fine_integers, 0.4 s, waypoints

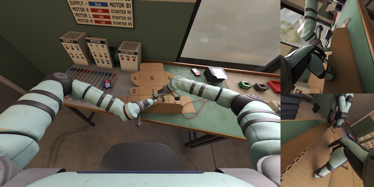R 456 -116 860, 1 0 -100, 0 100 0, 62, tips 13 -11 102, 13 90 103, 5 36 63. L 401 -62 914, 49 -16 -85, -38 84 -38, 24, tips 15 -14 90, 13 -66 92, 5 -37 63. Base. Head 0 50. Camera 98 -1 1432, 59 0 -80, 0 -100 0
45602,-11626,86049,-11,31362,-32,6175,1261,-1135,10218,1281,8972,10281,477,3628,6284,40057,-6158,91372,-6653,25695,-4033,2447,1469,-1409,8988,1345,-6556,9159,517,-3676,6258,0,0,0,11,8743

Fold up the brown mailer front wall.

45502,-11663,85414,-28,31392,-105,4601,1460,-483,10368,1427,7870,10584,480,3678,6357,41721,-6307,89985,-4200,25588,-3865,2378,1135,-1457,8976,1342,-6572,9101,518,-3677,6268,-9,-11,-3,9,8743
